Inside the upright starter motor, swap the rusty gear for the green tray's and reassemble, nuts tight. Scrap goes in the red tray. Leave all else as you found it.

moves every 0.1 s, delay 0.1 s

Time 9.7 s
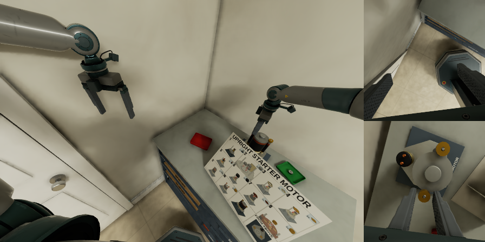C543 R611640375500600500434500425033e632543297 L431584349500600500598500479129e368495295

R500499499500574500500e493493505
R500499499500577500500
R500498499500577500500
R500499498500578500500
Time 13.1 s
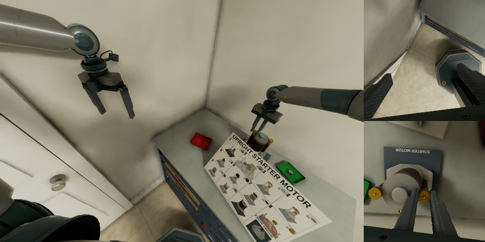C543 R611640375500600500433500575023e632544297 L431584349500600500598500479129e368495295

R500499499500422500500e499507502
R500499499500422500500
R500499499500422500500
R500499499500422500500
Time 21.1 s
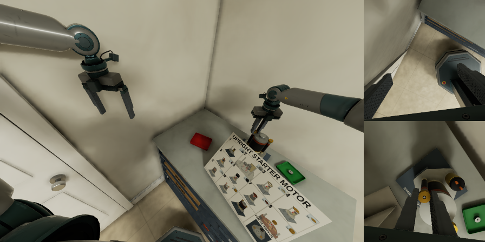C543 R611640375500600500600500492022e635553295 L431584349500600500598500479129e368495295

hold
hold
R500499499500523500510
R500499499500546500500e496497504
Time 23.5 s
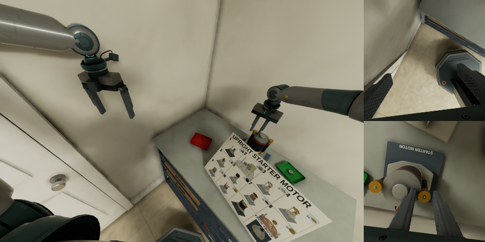C543 R611640375500600500439500579032e633545296 L431583349500600500598500479129e368495295

R500499498500578500500
R500499498500578500500
R500499498500578500500
R500498499500575500500
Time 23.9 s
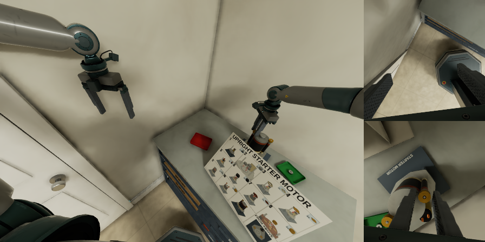C543 R611640375500600500517500599032e632542297 L431583349500600500598500479129e368495295

R500499499500555500500e492493507
R500499499499529500468
R500499499500491500500
R501499499500459500500
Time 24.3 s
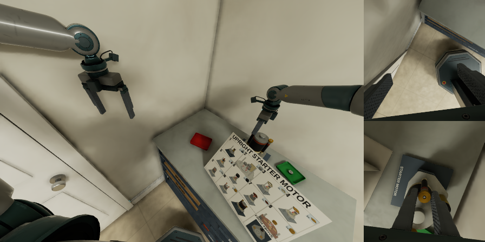C543 R611640375500600500566500575021e631540297 L431584349500600500598500479129e368495295

R501499499500437500500
R501499499500427500500
R501499499500424500500
R500499499500423500500
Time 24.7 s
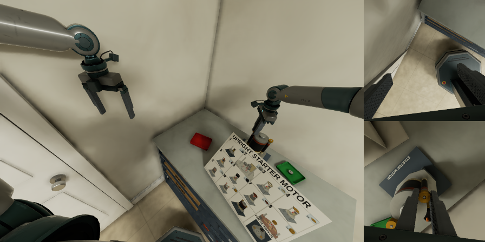C543 R611640375500600500510500599021e632542297 L431584349500600500598500479129e368495295

R500499499500422500500
R500499499500422500500e499508502
R500499499500422500500
R501499499500422500500
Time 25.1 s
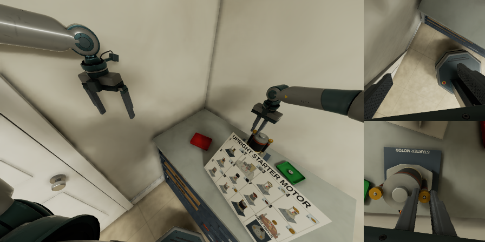C543 R611640375500600500434500575021e633545296 L431584349500600500598500479129e368495295

R501499499500422500500
R501499499500421500500
R501499499500422500500
R500499499500422500500e499506501
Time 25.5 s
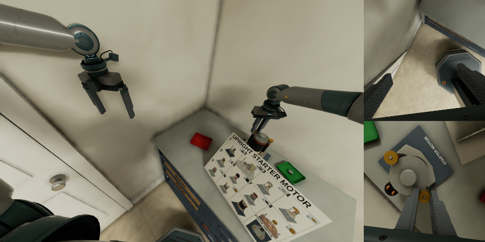C543 R611640375500600500400500501021e633547296 L431583349500600500598500479129e368495295

R500499499500422500500
R500499499500422500500
R500499499500422500500
R500499499500422500500
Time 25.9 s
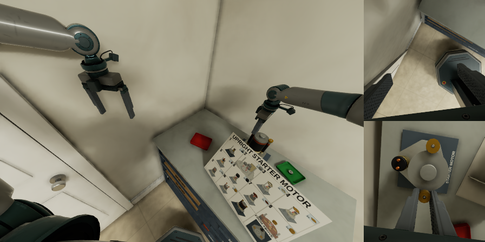C543 R611640375500600500432500427021e634548296 L431584349500600500598500479129e368495295

R500499499500421500500e499504500
R500499499500421500500
R500499499500422500500
R500499499500422500500
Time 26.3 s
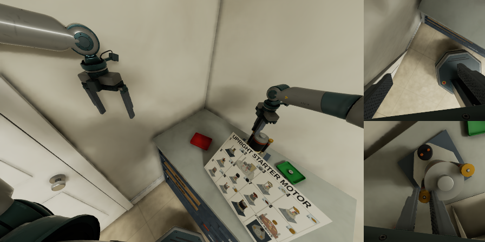C543 R611639375500600500509500400021e634549295 L431583349500600500598500479129e368495295

R500499499500422500500
R501499499500422500500
R501499499500422500500e498503502
R501499499500426500500
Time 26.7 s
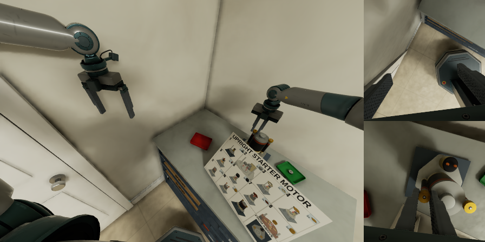C543 R611639375500600500580500439021e635551295 L431583349500600500598500479129e368495295

R500499499500445500500
R500499499500467500500
hold
hold
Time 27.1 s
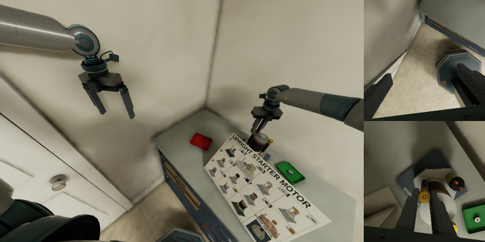C543 R611640375500600500600500492021e635552295 L431584349500600500598500479129e368495295

hold
hold
R501499499500523500511
R501499499500546500500
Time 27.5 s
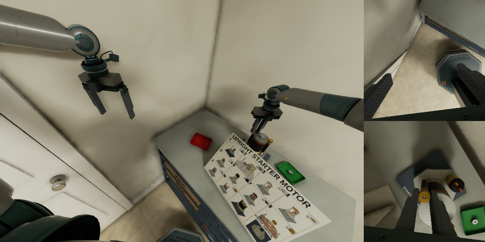C543 R611640375500600500600500494021e635552295 L431584349500600500598500479129e368495295

R500499499500566500500
R500499498500574500500
R500499498500577500500e497497502
R500498498500578500500
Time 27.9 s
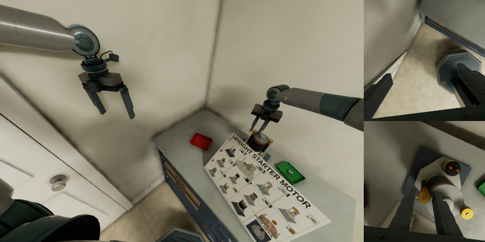C543 R611640375500600500575500434032e635552295 L431584349500600500598500479129e368495295

R500498498500578500500
R500499498500578500500
R500499499500578500500e496495503
R500499499500578500500
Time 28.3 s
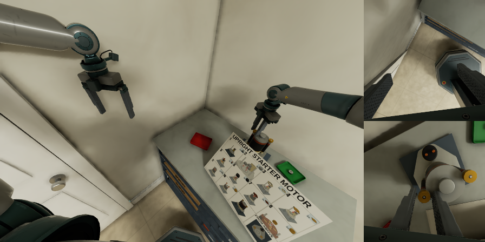C543 R611639375500600500502500400032e635550295 L431583349500600500598500479129e368495295

R500499499500578500500
R500499499501578500500
R500499499501578500500
R500499498500578500500e496495503
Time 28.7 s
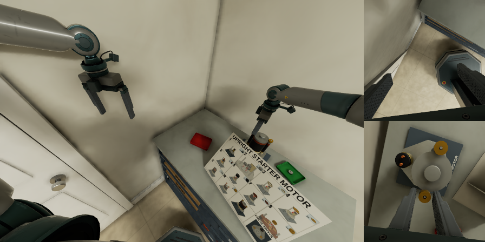C543 R611640375500600500427500431032e634549295 L431584349500600500598500479129e368495295

R500499498500578500500
R500499499500578500500
R500499499500578500500
R500499499500578500500
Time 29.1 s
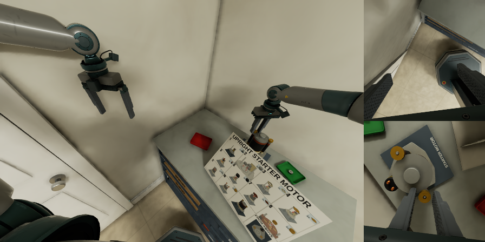C543 R611639375500600500400500508032e634547296 L431583349500600500598500479129e368495295

R500499498500578500500e495494504
R500499498500578500500
R500499499500578500500
R500499499500579500500
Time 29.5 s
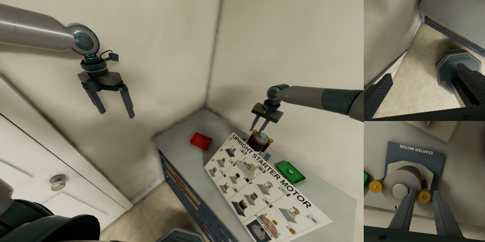C543 R611639375500600500439500579032e633545296 L431583349500600500598500479129e368495295

R500499499500579500500e494492504
R500499498500578500500
R500499499500578500500
R500499498500574500500
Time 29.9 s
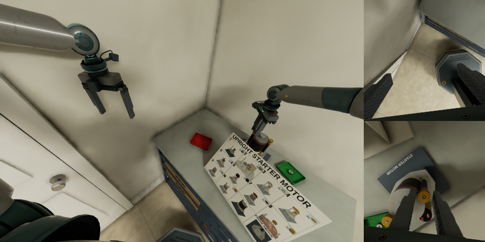C543 R611640375500600500518500598032e632542297 L431584349500600500598500479129e368495295

R500499499500555500500
R500499499500529500468
R500499498500491500500
R501499498500459500500
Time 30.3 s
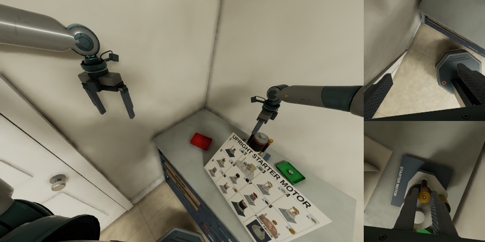C543 R611640375500600500567500575022e631540297 L431584349500600500598500479129e368495295

R501499498500437500500
R501499499500427500500e500509501
R501499499500423500500
R501499499500422500500
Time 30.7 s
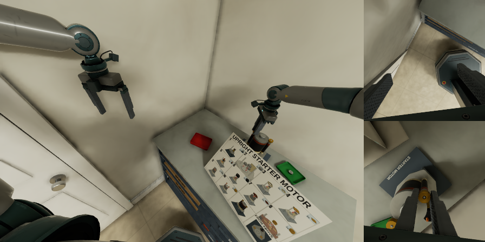C543 R611639375500600500510500599022e632542297 L431584349500600500598500479129e368495295

R501499499501422500500
R501499499501422500500
R501499499501422500500
R501499499501422500500e500506501
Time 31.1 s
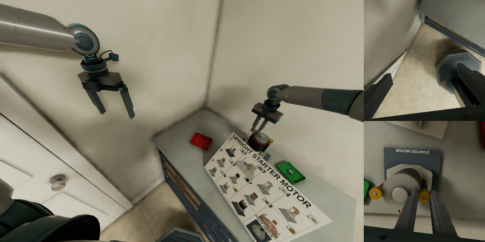C543 R611639375500600500433500575022e633545296 L431583349500600500598500479129e368495295

R501499499501422500500
R501499499501422500500
R501499499501422500500
R500499499500422500500
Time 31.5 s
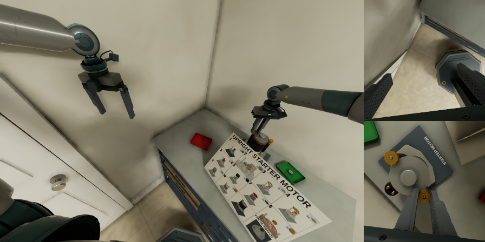C543 R611640375500600500400500501022e634546296 L431584349500600500598500479129e368495295

R500499499500422500500
R500499499500422500500
R500499499500422500500e498505502
R500499499500422500500
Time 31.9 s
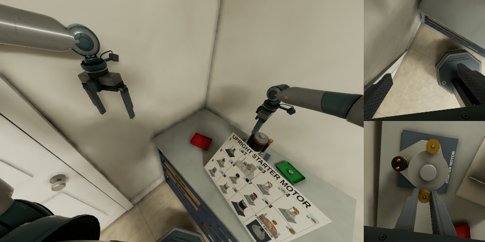C543 R611639375500600500432500427022e634549295 L431584349500600500598500479129e368495295

R500499499500422500500
R500499499500422500500
R500499499500421500500
R500499499500421500500
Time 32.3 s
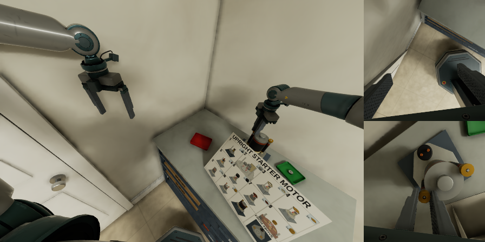C543 R611639375500600500508500400022e634550295 L431584349500600500598500479129e368495295

R500499499500422500500e498505502
R500499499500422500500
R500499499500422500500
R500499498500426500500
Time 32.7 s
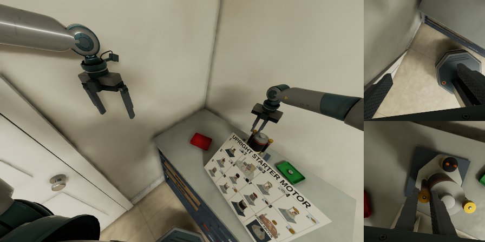C543 R611640375500600500580500439022e635552295 L431584349500600500598500479129e368495295

R500499498500445500500
R500499498500467500500
hold
hold
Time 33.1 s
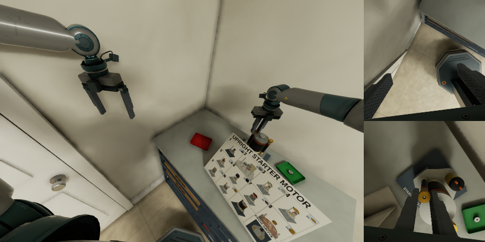C543 R611640375500600500600500492022e635553294 L431584349500600500598500479129e368495295

hold
hold
R500499498500523500510e496498504
R500499498500547500500
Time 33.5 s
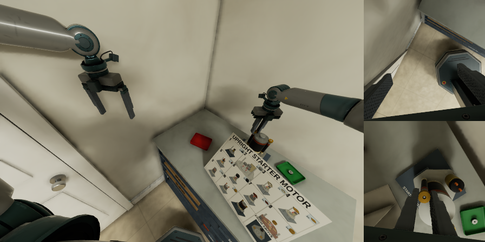C543 R611640375500600500600500494025e635553294 L431584349500600500598500479129e368495295

R500498499500566500500
R500498499500574500500
R500499499500577500500e496495503
R500499499500578500500
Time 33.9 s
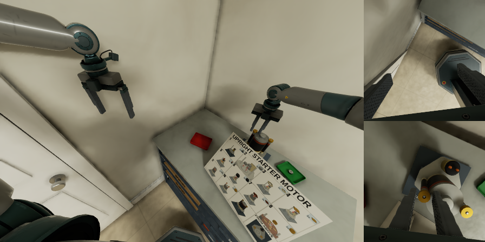C543 R611639375500600500575500434032e635551295 L431583349500600500598500479129e368495295

R501499499500578500500
R501499499500578500500
R500499499501578500500
R500499499501578500500
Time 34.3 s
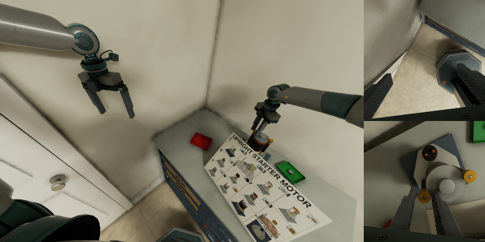C543 R611639375500600499502499400032e634550295 L431583349500600500598500479129e368495295

R500499498501578500500e497494503
R500499498500578500500
R500499499500578500500
R500499499500578500500
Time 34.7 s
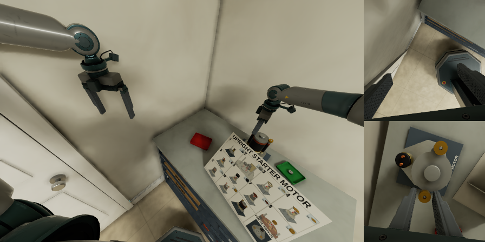C543 R611639375500600500427500431032e634548295 L431584349500600500598500479129e368495295

R500499499500578500500
R500499499500578500500
R500499498500578500500e495494504
R500499499500578500500
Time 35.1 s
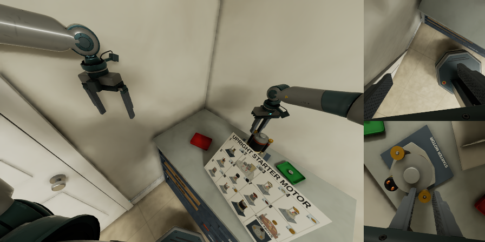C543 R611639375500600500400500508032e634547296 L431584349500600500598500479129e368495295

R500498499500578500500
R500499498500578500500
R500499499500578500500
R500499498500578500500
